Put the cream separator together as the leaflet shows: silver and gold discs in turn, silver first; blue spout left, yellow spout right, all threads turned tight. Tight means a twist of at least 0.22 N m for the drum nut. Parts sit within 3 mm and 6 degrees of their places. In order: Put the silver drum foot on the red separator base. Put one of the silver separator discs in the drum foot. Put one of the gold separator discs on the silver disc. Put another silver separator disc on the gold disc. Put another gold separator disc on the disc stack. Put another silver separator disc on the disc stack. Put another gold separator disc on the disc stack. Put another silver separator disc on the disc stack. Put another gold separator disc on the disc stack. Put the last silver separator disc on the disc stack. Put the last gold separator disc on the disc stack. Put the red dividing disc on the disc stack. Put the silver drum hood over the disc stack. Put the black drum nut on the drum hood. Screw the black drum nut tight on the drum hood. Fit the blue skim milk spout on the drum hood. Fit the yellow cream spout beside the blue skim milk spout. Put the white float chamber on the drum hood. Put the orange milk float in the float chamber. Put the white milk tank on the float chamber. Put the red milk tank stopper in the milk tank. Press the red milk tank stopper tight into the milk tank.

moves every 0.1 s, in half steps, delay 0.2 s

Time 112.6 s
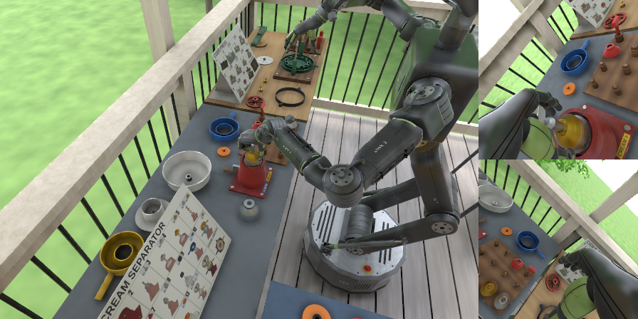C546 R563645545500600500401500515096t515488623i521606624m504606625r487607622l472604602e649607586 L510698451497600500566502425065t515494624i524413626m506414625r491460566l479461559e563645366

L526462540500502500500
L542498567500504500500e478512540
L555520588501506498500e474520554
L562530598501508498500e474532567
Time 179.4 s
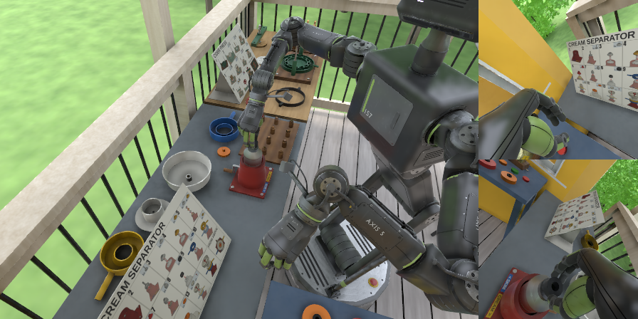C546 R511687453501600500448501414025t514527624i524567625m506566625r490541558l479540552e552623542 L518661327496600496579506561017t515469624i524437625m506437625r490460566l479461560e599641303

R503500499502588501500
R503500499502596501500t504517495r500501499l500501499
R503502497503606499500
R503500497503608499500t503513497i499492498m500495498e419532407
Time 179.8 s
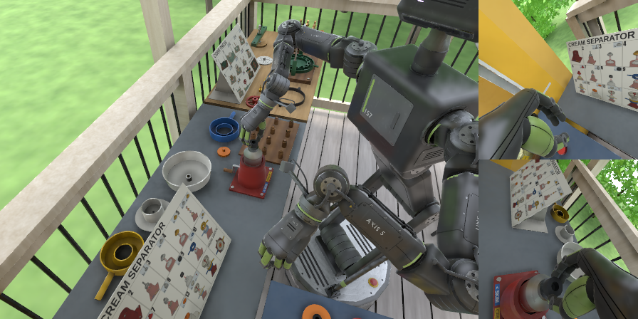C546 R511687453500600500410500456025t514527624i524567625m506566625r490542557l478541552e548626538 L518661327496600496579506561017t515469624i524437625m506437625r490460566l479461560e599641303

R503500497502588501500t501504499i500497499m500498499
R503500499502554501500t500499500i500501500m500501500r500499501l500499501
R504500500503492499500t500497500i500504500m500503500
R504502502501436498500t501497500i500504500m500504500
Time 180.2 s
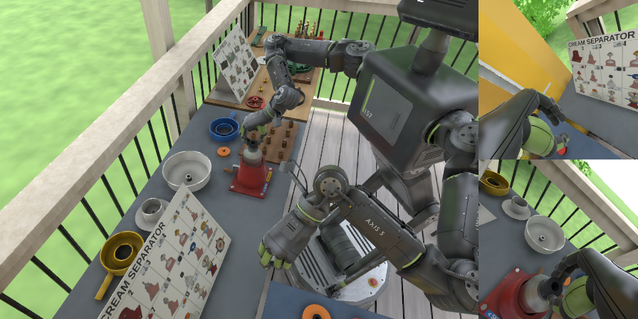C546 R510687453499600500404500527025t514526624i524567625m506566624r490542556l478542551e534632522 L518661327496600496579506561017t515469624i524437625m506437625r490460566l479461560e599641303

R503500503499402497500i500503500e565468584
R505498504498388499500m500502500
R503496503497396501500m500501500e568460568
R501498503497410501500t500499500r500500502l501500501
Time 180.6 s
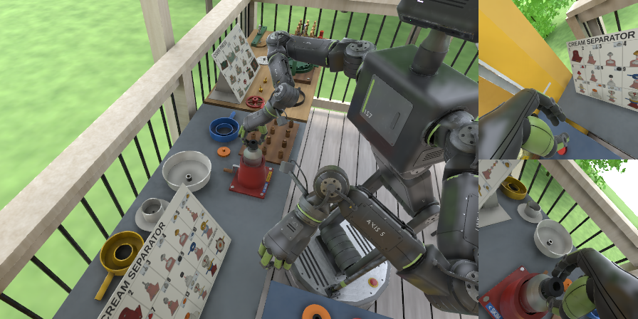C546 R511688453501600501400501494033t514523624i524571625m506570625r490541557l478541552e540630530 L518661327496600496579506561017t515469624i524437625m506437625r490460566l479461560e599641303

R501496498498418499500
R501496498498424499500l500500502
R500496500497428501500l500499501
R499496502497430501500
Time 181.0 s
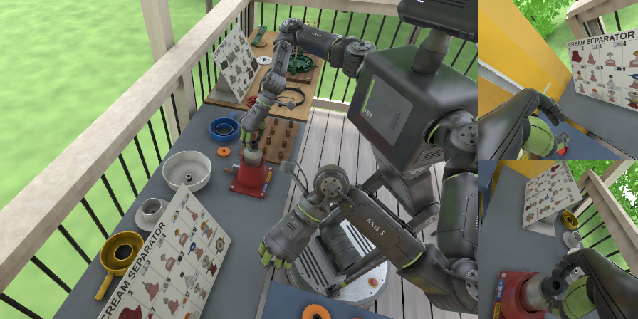C546 R511688453501600501428502431035t514522624i524572625m506571625r490541558l478541553e551624541 L518661327496600496579506561017t515469624i524437625m506437625r490460566l479461560e599641303

R499496502497430501500r500499503l500500502
R501496498497426501500t501499500m500501500r500498503l500500502
R503496499498424499500r500499503
R503498499498416499500t501509500i499495500m500491500r500500505l501498505
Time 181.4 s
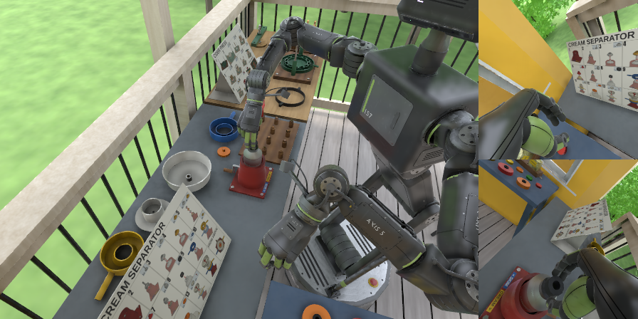C546 R510688454500600501472501404035t514522624i524572625m506571625r490541560l478540554e551623541 L518661327496600496579506561017t515469624i524437625m506437625r490460566l479461560e599641303

R501498498498400499500
R501496498497398501500t500506500m500497500l501499503
R503498499497422501500t500501500i500499500m500500499
R504498500500454500500t500508498i499494499m500498499r500500498l500501498
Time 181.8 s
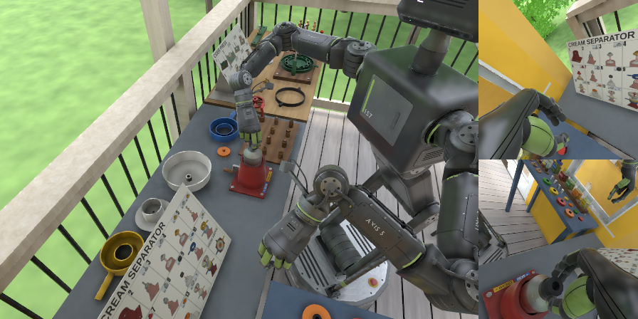C546 R510688453501600501535500406027t515526624i524569625m506567625r490540565l479539559e542625533 L518661327496600496579506561017t515469624i524437625m506437625r490460566l479461560e599641303

R504498502502480501500t501515496i499491498m500493498r500500497l501500497
Rt501512496i499493498m500494498l501500497
Rt501513496i499491498m500494498r500500497l501501497
R502498501500500500500r500500497l501500497
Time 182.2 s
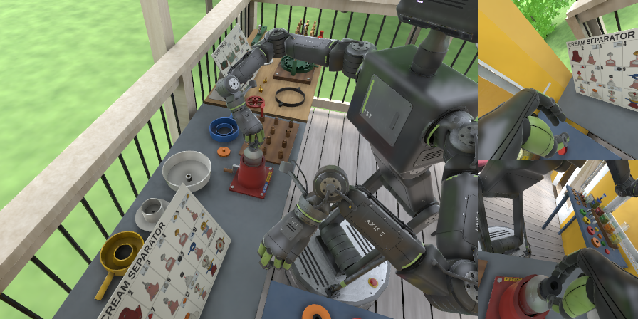C546 R510688453501600500568500427025t515527624i523569626m506566625r490540564l479539558e536627526 L518661327496600496579506561017t515469624i524437625m506437625r490460566l479461560e599641303

Rl500500498
R503496499500518500500r500500497l500500498
R503498499502554501500
R504498502502584501500t501513497r500501497l500501498
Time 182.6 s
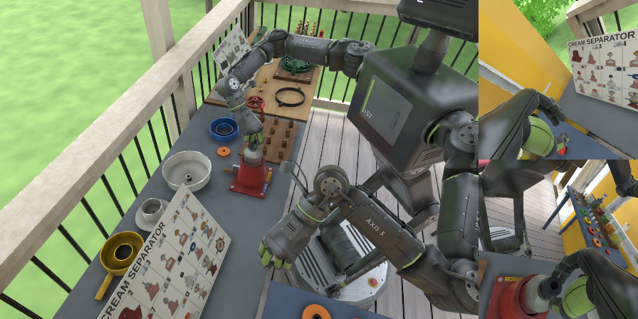C546 R510688453501600500568500427025t515527624i523568625m507565624r490540561l479539555e536627526 L518661327496600496579506561017t515469624i524437625m506437625r490460566l479461560e599641303

R505498504502596501500t503515496m499493498l500501498
R505498502500596500500t504517496i499491498e552480550
R504498500500588500500t504519494i499490497m499492497r499501499l500501499
R503498499502578501500l500501499
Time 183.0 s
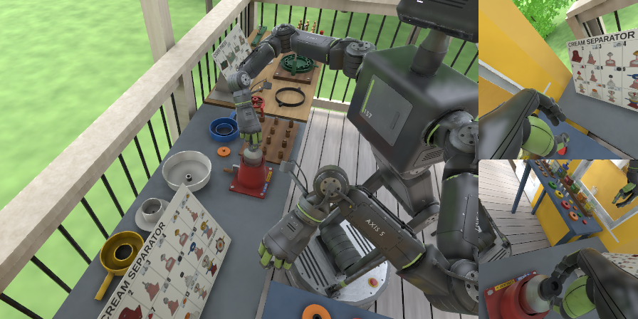C546 R510688453501600501522501402025t513527624i524568625m506565624r490540558l479540552e545626535 L518661327496600496579506561017t515469624i524437625m506437625r490460566l479461560e599641303

R503500499502572501500i498489497r500501499
R504500500502570501500t504518495r500501499
R504498500500570500500
R504500502500570500500
